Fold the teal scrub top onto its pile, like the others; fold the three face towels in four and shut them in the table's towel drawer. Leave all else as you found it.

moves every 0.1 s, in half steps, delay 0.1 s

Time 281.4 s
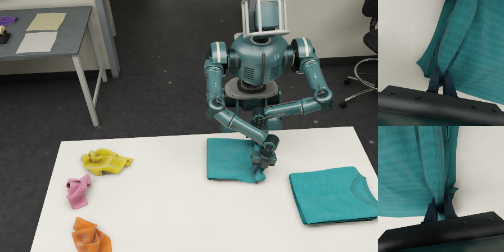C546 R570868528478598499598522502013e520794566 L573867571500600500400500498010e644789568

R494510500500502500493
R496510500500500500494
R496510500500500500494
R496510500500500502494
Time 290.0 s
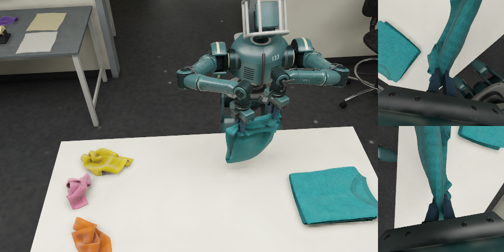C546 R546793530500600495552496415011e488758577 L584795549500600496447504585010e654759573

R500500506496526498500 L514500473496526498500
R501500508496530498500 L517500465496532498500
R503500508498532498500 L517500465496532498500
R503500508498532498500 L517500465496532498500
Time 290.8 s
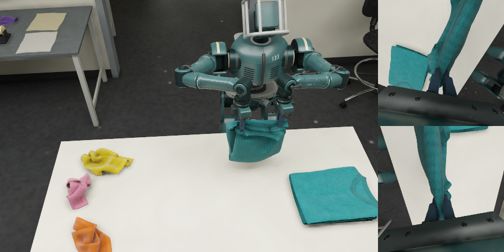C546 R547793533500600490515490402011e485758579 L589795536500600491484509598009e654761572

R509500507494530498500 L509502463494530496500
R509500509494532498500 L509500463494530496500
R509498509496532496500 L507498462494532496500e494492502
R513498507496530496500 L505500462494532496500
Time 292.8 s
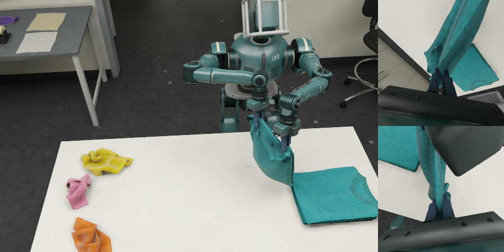C546 R566793535500595468419482445010e495751577 L588795499502595469581517556009e635762570

R527500492493528491500 L490500471493528491500
R527498492493524491500 L490500473493526491500
R525498490493522489500 L492500477491522489500
R523498490493522489500 L490500479491520489500
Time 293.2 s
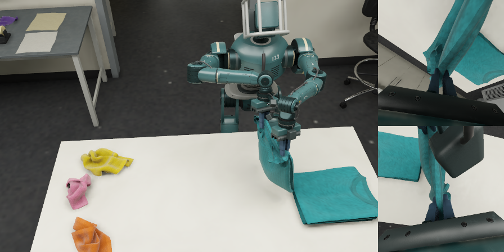C546 R572793533501593463409486462010e499750576 L586795493501593464591514539009e629762571

R519500491495520492500 L491500481493520491500
R519500491494518494500 L491500483492518493500
R519500493494516494500 L493500483492516493500
R516498495494514494500 L493500485494514494500
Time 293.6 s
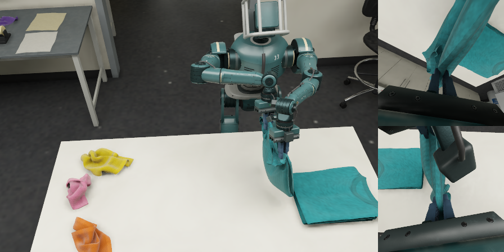C546 R576793531501591459404490476010e503749575 L584795489502591460596510526009e625762571

R512498495496512494500 L493500487494514494500
R510498495496512496500e510492501 L495500488494512496500
R510500497498510496500e510492501 L495502490496510496500
hold
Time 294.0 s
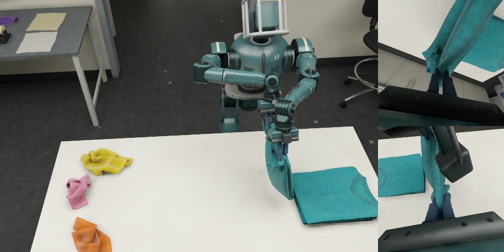C546 R579793529500590457401493485010e506749574 L583795487501590457598506517009e622763572

R502498502
hold
hold
hold
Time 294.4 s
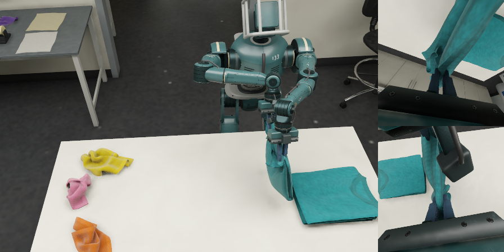C546 R579794529501590457401494486010e506748574 L582795487502590457599505515009e621763572

hold
hold
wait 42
R502500498496500500500 L500500498496500500500
R502502494494500500500 L500502498494502502500e530494496
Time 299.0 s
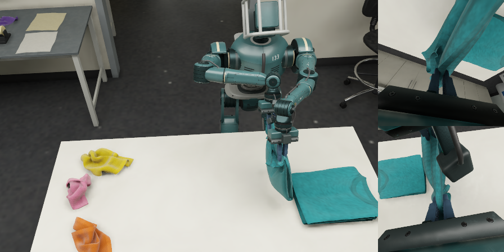C546 R579793529501590457401494486010e506748574 L582795487502590457599505515009e621763572

R502504494494498500500 L500504500494502502500
R502506494494498500500
hold
hold
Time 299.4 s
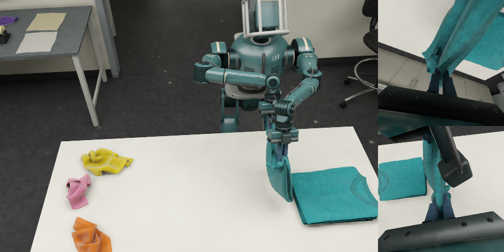C546 R580794528501588453401494485010e506749574 L583795487501589454599506515009e625762571

R500498500 L500500500
hold
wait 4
B501501500
B505506500
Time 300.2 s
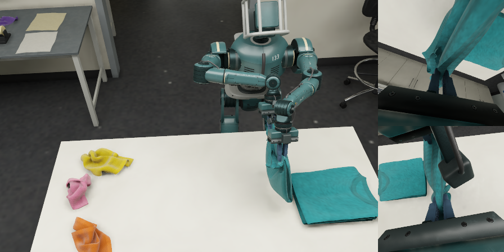C546 R580795528501588453401494485010e506749574 L583795487501589454599507515009e625762571

B512514500
B518521500
L504502496500500500500 B520523500
B516520500
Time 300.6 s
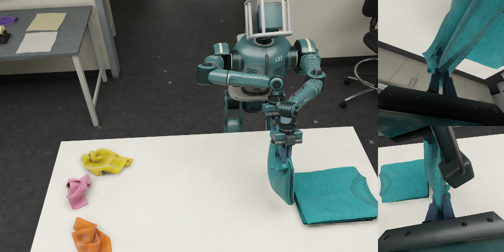C546 R585795524502588452401494485010e511749570 L587795483501589454599506515009e630762567

B509511500
L496498502
hold
hold
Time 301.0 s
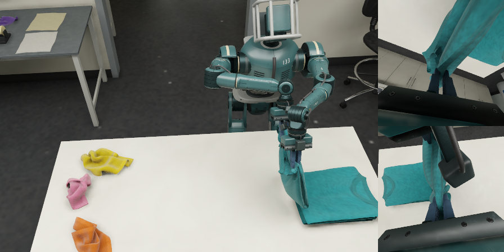C546 R591795519501588453401493485010e517749565 L594795478501589455599507515009e636762563

hold
hold
hold
R500500500500500500500 L500500500500500500500
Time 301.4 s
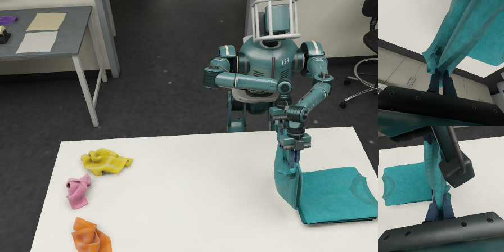C546 R590795519501588453401493485010e517749566 L593795478501589454599506515009e635762563

L500500500
hold
hold
hold
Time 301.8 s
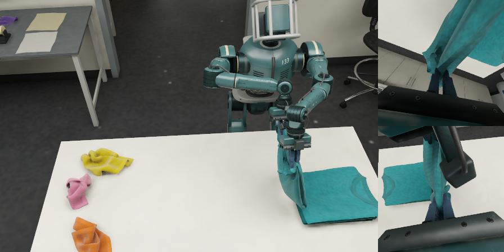C546 R590795519501588453401493485010e517749565 L593795478501589455599507516009e635762563

hold
hold
hold
hold
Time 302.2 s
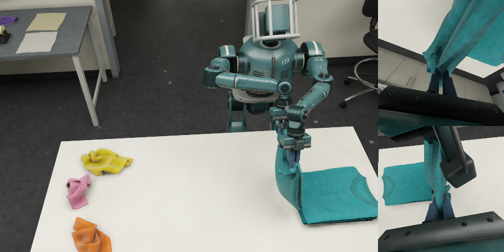C546 R590795519501588453401493485010e517749565 L593795478501589455599507516009e635762563

hold
hold
hold
hold
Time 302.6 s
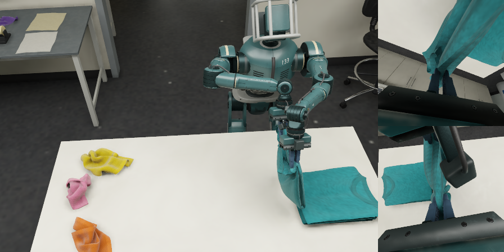C546 R590795519501588453401493485010e517749565 L593795478501589455599507516009e635762563

hold
hold
hold
hold
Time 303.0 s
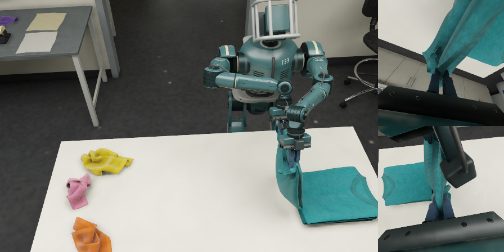C546 R590795519501588453401493485010e517749565 L593795478501589455599507516009e635762563

hold
hold
hold
hold
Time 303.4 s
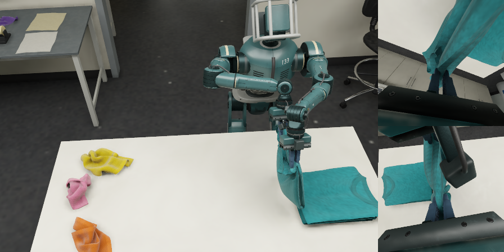C546 R590795519501588453401493485010e517749565 L593795478501589455599507516009e635762563

hold
hold
hold
hold
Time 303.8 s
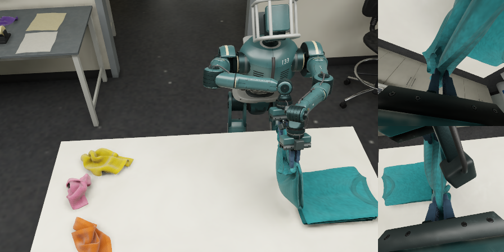C546 R590795519501588453401493485010e517749565 L593795478501589455599507516009e635762563

hold
hold
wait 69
R498502498498500500500 L500504496
R498508494494500500500 L498510494496502500500
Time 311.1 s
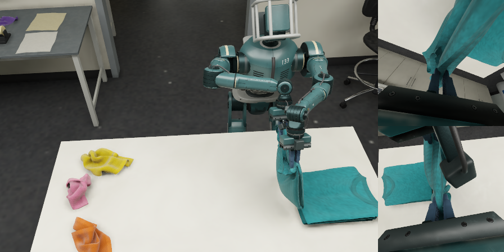C546 R590795519501588453401493485010e517749565 L593795478501589455599507516009e635762563

R497514492492502499500 L497516492
R497516490492502499500 L497518488496500500500
R495520488490502499500 L495520486494500500500
R495522486488502499500 L495522486492502497500
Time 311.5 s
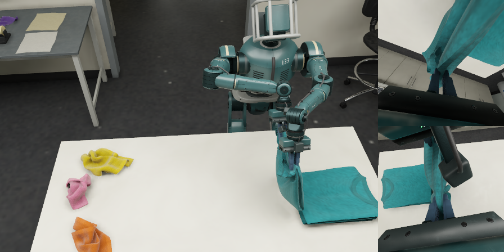C546 R590797517501586449401493485010e516750565 L593798477501588453599507515009e635764563

R497524484486502499500 L499526484492502499500
R501522484486500501500 L503526484
R515516487 L517518487496500500500
R533508495 L531510492
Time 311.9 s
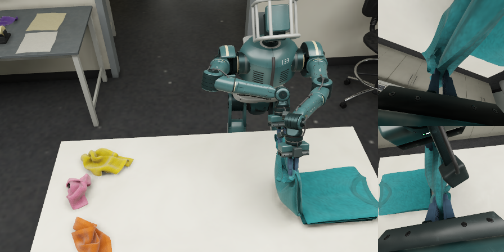C546 R589802514501581441401492486010e515752564 L592803474501586450599507514009e635767562

R542504497 L543504493
R542502497500502500500 L545504493502502500500
R541502495 L541504495
R542504497 L541506495
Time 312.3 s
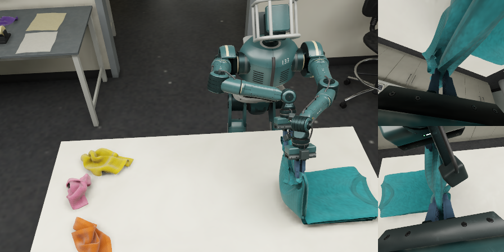C546 R597804512501580440401491486010e523753562 L600805472501586449599507515009e642768561

R544506499502500498500 L541506495500500500500
R542506499 L540508497
R540508499 L540512499
R540512501502500500500 L540516499502500500500e534502501
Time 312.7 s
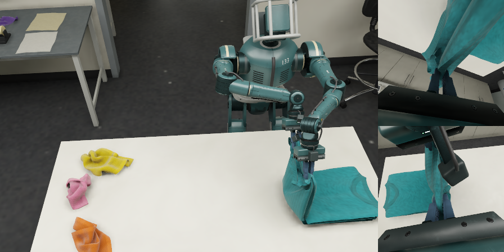C546 R605805512501581442401492486010e531755561 L608806472501587450599507515009e650769561

R542516503 L540516499e530500500
R540516503 L538514499502502498500
R540514503502500500500 L538516501502502498500
R540514501 L538518501
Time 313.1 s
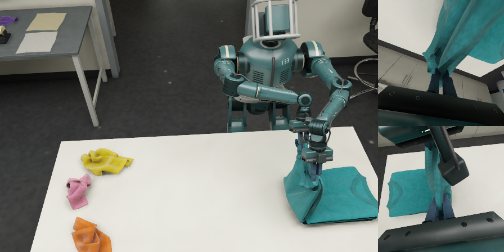C546 R613809512501582442401492486010e539757560 L617810472501588452599507515009e657769561

R540516501502502498500 L538518499
R540516503502502498500 L538516499502500500500
R538518503 L536518501
R536520503 L534522501
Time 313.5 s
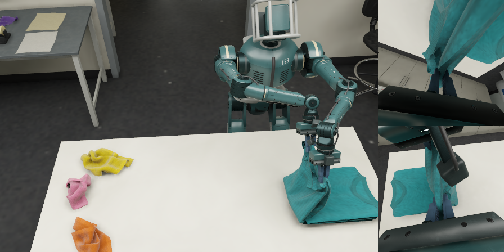C546 R621812512501583444401492486010e548760561 L625813472501588453599507515009e663771562

R534522503502500500500 L534524499
R532520503 L530522498
R528518502 L528518500
R524516502 L524516500502502500500
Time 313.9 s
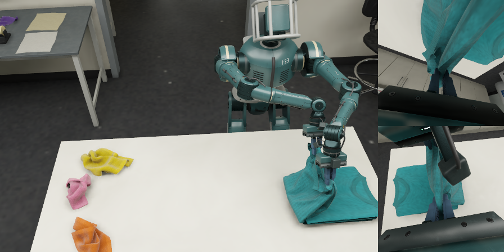C546 R629817512501584445401492486010e555764562 L632818472501589454599507515009e668774562

R520514502 L522514500
R518512501 L518512499
R516510501 L514510499
R514508501 L512508499500500498500
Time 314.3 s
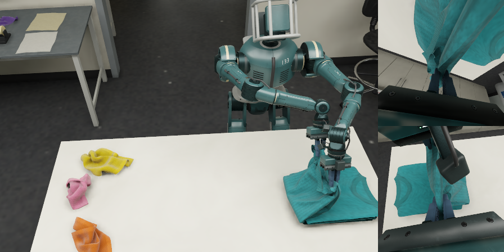C546 R633820512501584445401492486010e560766563 L636821472501589455599507515009e671776563

L508506501
hold
hold
hold
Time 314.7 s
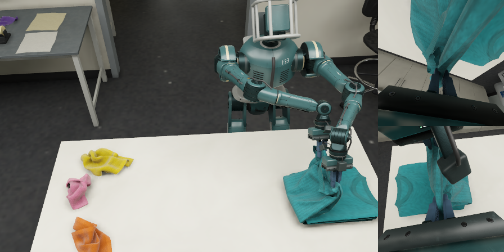C546 R635821512501584445401492486010e562767563 L638822472501589455599506515009e672776563

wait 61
L498500498
R496500500 L494500498 B500502500
R492500501 L492500499 B500504500
R490498501 L490500499 B500505500
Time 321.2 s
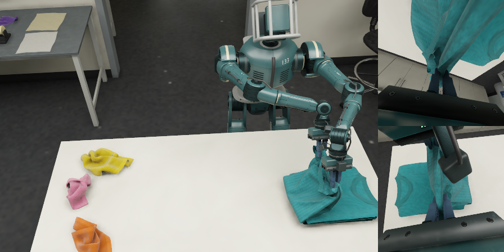C546 R635821512501584445401492486010e562767563 L637822472501589455599506515009e672776563

R488498499 L488500499 B500506500
R484498499 L484500499 B500507500
R482500501 L482500499 B500509500
R480500500 L480500498 B500510500
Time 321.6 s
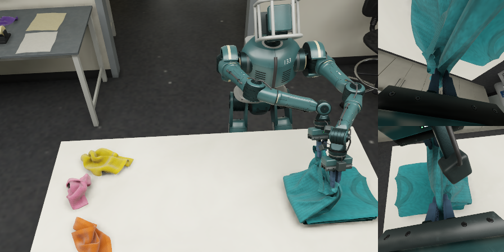C546 R634821512501583445401492486010e562766562 L637822472501589455599506515009e673776563

R478500500 L478500498 B500511500
R476498500 L476500498e486496499 B500512500
R474498500 L474500500e484494497 B500514500
R472500502 L472500500e480492496 B500515500
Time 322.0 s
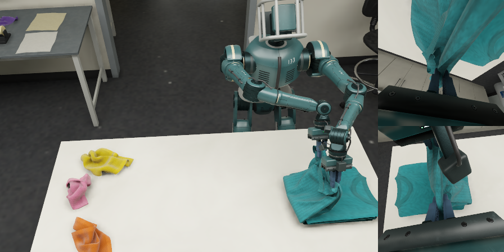C546 R634821512502583445401492486010e561765561 L637822472501589455599506515009e674776562

R470502502e472490496 L472502498e478498496 B500515500
R468500499502502500500 L468500497 B500515500
R468496499 L466498499 B500516500
R468498499 L466500499 B500517500
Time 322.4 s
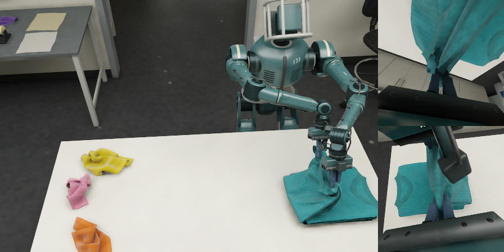C546 R634821512501584446401492486010e562763560 L637822472501589455599506515009e675775561

R466500499 L468500497 B500517500
R466500501500500500500 L466500497 B500517500
R464500501 L464500499 B500517500
R466498499 L466500499 B500518500
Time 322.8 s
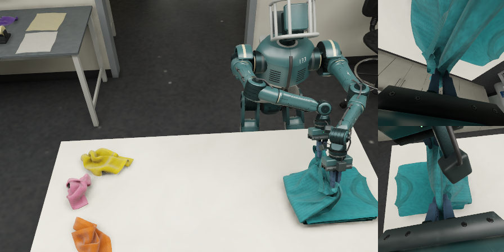C546 R634821512501584446401492486010e562763559 L637822472501589455599506515009e676776561

R466500499 L466500497 B500518500
R468500499 L466500497 B500517500
R466500501 L466502499 B500516500
R466498499 L468502499 B500516500
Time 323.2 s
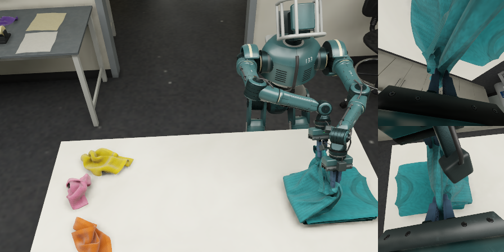C546 R635821512501584446401492486010e562762560 L638822472501589455599506515009e677776560

R470498500 L470500500 B500516500
R472498500 L472500498 B500515500
R472498500 L474500498 B500514500
R474500502 L474500498 B500513500
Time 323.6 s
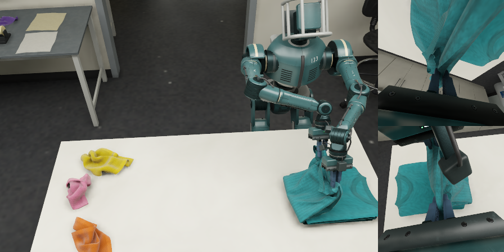C546 R635821512501584446401492486010e562761560 L638822472501589455599506515009e677776561

R476500500 L476500498 B500512500
R478500500 L478500498 B500511500
R480498500 L480500498 B500510500
R484498501 L482500499 B500508500
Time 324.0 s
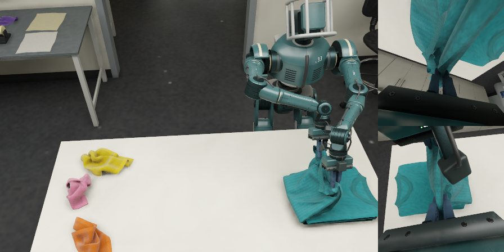C546 R635821512501584446401492486010e562761561 L638822472501589455599506515009e675777562

R486498501 L486500499 B500507500
R488500501 L488500499 B500506500
R492500501 L492500499 B500505500
R496500500 L494500500
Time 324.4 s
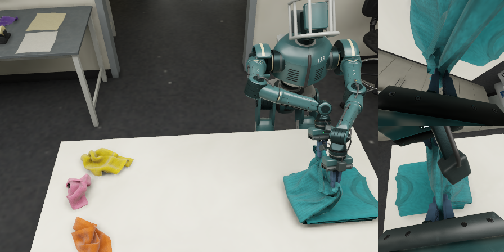C546 R635821512501584446401492486010e563761561 L638822472501589455599506515009e674777563

R496498500 B500501500
hold
R500498502
hold
